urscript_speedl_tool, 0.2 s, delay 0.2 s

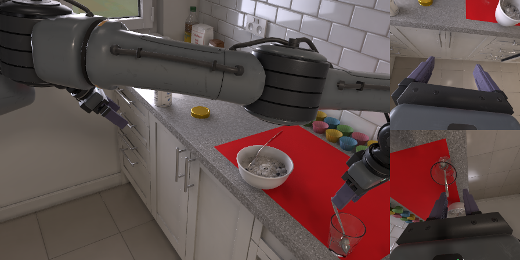R 362 498 574, -13 95 28, -86 3 -50, 38. L -211 507 924, 61 74 27, 41 0 -91, 94. Base. Camera 1581, 3 51 86, 100 -5 0

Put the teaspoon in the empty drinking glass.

speedl(in_tool([-0.023, 0.092, -0.070, -0.01, 0.51, -0.24]), a=5) # right
rq_move(102) # right
speedl(in_tool([0.000, 0.000, 0.000, 0.00, 0.00, 0.00]), a=5) # left
rq_move(0) # left
set_base([0.000, 0.000, 0.00])
